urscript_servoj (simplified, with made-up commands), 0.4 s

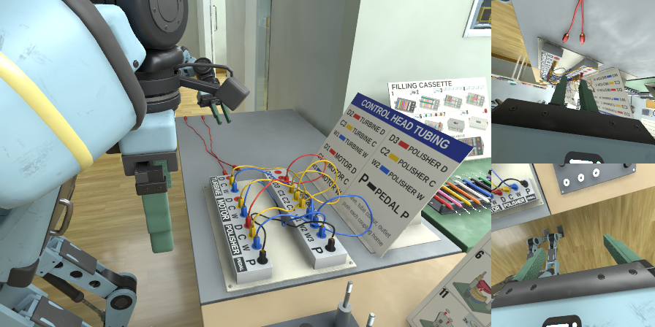R joints 163 85 -99 130 -61 114 -128, 299 -381 311, 0 0 -100, 0 -100 0, 110. L joints 123 79 -106 108 135 -51 114, 477 301 160, 20 -75 -63, 96 27 -1, 23. Torso joints 408. Base. Camera 326 -694 525, 20 86 -47, 98 -22 1
right: servoj([2.8407, 1.4789, -1.7353, 2.2771, -1.0701, 1.9914, -2.2392])
right: rq_move(0)
left: servoj([2.1526, 1.3842, -1.8505, 1.8790, 2.3481, -0.8904, 1.9836])
left: rq_move(201)
set_torso([0.408])
set_base([0.000, 0.000, 0.0000])

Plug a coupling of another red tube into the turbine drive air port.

right: servoj([2.8370, 1.4816, -1.7385, 2.2796, -1.0741, 1.9888, -2.2408])
left: servoj([1.9220, 1.2415, -1.8785, 1.7086, 2.5499, -0.9149, 1.5249])
set_torso([0.409])
set_base([0.000, 0.000, -0.0003])
